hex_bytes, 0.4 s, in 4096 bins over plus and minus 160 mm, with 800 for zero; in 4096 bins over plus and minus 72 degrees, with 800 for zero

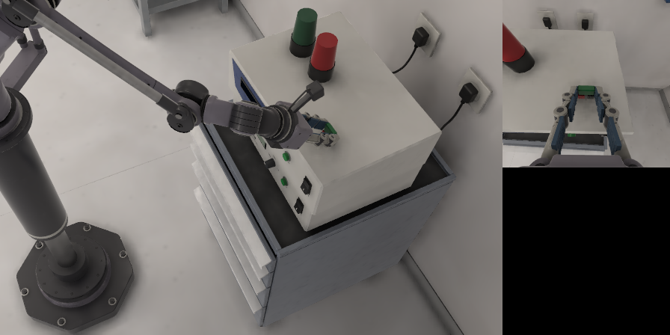R 190 919 665, 68 63 37, 48 0 -88, 30. Camera 1875, 4 85 53, 100 -5 0

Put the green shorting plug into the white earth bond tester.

800800800800800800879
